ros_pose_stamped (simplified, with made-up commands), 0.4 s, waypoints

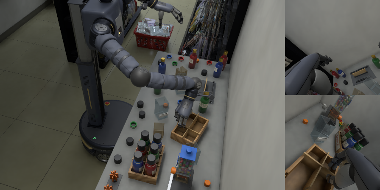R 557 -438 877, -3 -11 -99, -35 -93 11, 19, tips 15 30 124, 23 64 125, 6 64 126, -10 41 63, -22 40 57. L 420 -50 1239, 34 1 -94, -94 -3 -34, 96, tips 15 12 123, 21 -106 124, 4 -106 125, -13 -107 122, -28 -104 102. Base. Camera 456 -1318 1927, -10 71 -70, 99 16 2
right_pose: {position: {x: 0.5573, y: -0.4379, z: 0.8773}, orientation: {x: 0.983, y: -0.178, z: -0.004, w: 0.054}}
right_gripper: {position: 0.0189}
right_thumb: {thumb_x: 0.0148, thumb_y: 0.0300, thumb_z: 0.1241}
right_index: {index_x: 0.0234, index_y: 0.0639, index_z: 0.1254}
right_middle: {middle_x: 0.0058, middle_y: 0.0640, middle_z: 0.1255}
right_ring: {ring_x: -0.0098, ring_y: 0.0413, ring_z: 0.0635}
right_little: {little_x: -0.0219, little_y: 0.0400, little_z: 0.0566}
left_pose: {position: {x: 0.4198, y: -0.0501, z: 1.2387}, orientation: {x: -0.708, y: 0.685, z: -0.119, w: 0.124}}
left_gripper: {position: 0.0960}
left_thumb: {thumb_x: 0.0151, thumb_y: 0.0120, thumb_z: 0.1231}
left_index: {index_x: 0.0211, index_y: -0.1057, index_z: 0.1242}
left_middle: {middle_x: 0.0040, middle_y: -0.1062, middle_z: 0.1253}
left_ring: {ring_x: -0.0125, ring_y: -0.1069, ring_z: 0.1216}
left_little: {little_x: -0.0281, little_y: -0.1044, little_z: 0.1022}
base: {forward: 0.0000, left: 0.0000, turn_left: 0.000}

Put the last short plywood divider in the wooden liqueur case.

right_pose: {position: {x: 0.5518, y: -0.3662, z: 0.9413}, orientation: {x: 0.998, y: -0.012, z: -0.005, w: 0.057}}
right_gripper: {position: 0.0225}
right_thumb: {thumb_x: 0.0150, thumb_y: 0.0287, thumb_z: 0.1249}
right_index: {index_x: 0.0234, index_y: 0.0655, index_z: 0.1254}
right_middle: {middle_x: 0.0058, middle_y: 0.0655, middle_z: 0.1255}
right_ring: {ring_x: -0.0097, ring_y: 0.0403, ring_z: 0.0656}
right_little: {little_x: -0.0215, little_y: 0.0397, little_z: 0.0578}
left_pose: {position: {x: 0.4192, y: -0.0498, z: 1.2389}, orientation: {x: -0.708, y: 0.685, z: -0.119, w: 0.124}}
